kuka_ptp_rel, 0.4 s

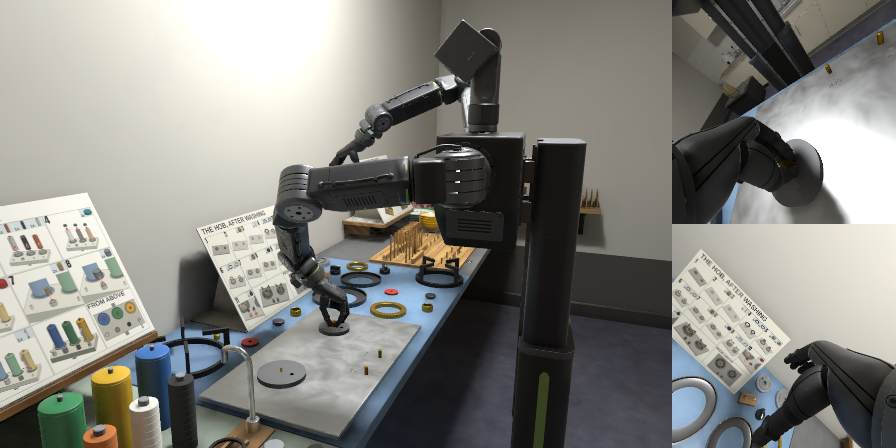R joints -8 132 8 121 97 -38 49, 479 -305 368, 0 0 -100, 100 0 0, 81, tips 13 -10 103, 18 89 104, 3 89 105, -11 90 102, -24 88 86. L joints 86 11 -130 79 -41 59 62, 391 31 34, 0 0 -100, 94 35 0, 5, tips 15 -30 104, 19 -46 105, 4 -49 105, -9 -36 47, -18 -35 43. Torso joints 779. Base. Camera -52 1158 555, 35 -91 -21, -93 -36 0

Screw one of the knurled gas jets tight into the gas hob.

R: PTP_REL {A1 0.06, A2 0.06, A3 0.14, A4 -0.06, A5 0.22, A6 -0.15, A7 -0.12}
L: PTP_REL {A1 -0.41, A2 5.84, A3 2.03, A4 5.71, A5 -1.66, A6 -9.28, A7 12.77}
L: GRIP(12.2)
L: SET_thumb({thumb_x 1.3, thumb_y 6.6, thumb_z 0.6})
L: SET_index({index_x 0.7, index_y -4.8, index_z 0.2})
L: SET_middle({middle_x -0.1, middle_y -5.0, middle_z 0.2})
SET_torso({t1 -1.0})
